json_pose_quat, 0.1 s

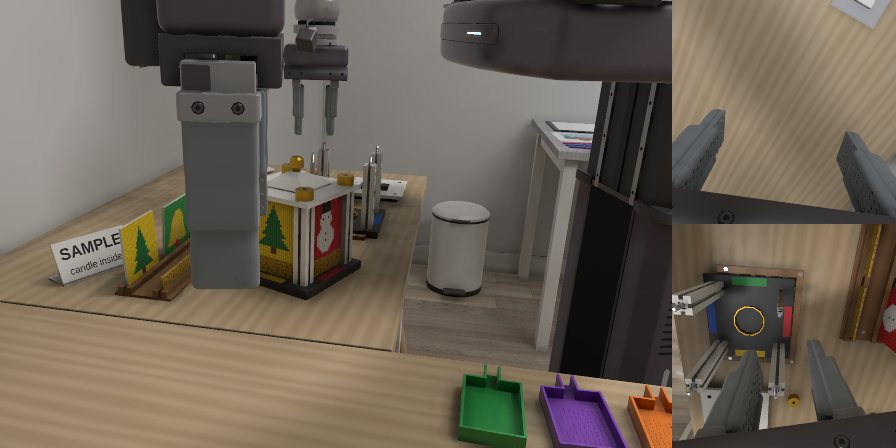R 330 -141 161, 0 0 -100, 100 -1 0, 38. L 399 503 216, 0 0 -100, 0 100 0, 94. Base. Camera 372 799 314, -8 -94 -32, -100 8 3
{"right": {"position": [0.330, -0.141, 0.161], "rotation": [0.002, 0.711, 0.703, 0.000], "gripper": 0.038}, "left": {"position": [0.399, 0.503, 0.216], "rotation": [0.001, 0.000, -1.000, 0.001], "gripper": 0.094}, "base": [0.000, 0.000, 0.000]}

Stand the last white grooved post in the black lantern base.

{"right": {"position": [0.378, -0.169, 0.163], "rotation": [0.004, 0.661, 0.751, 0.000]}, "left": {"position": [0.398, 0.504, 0.216]}}
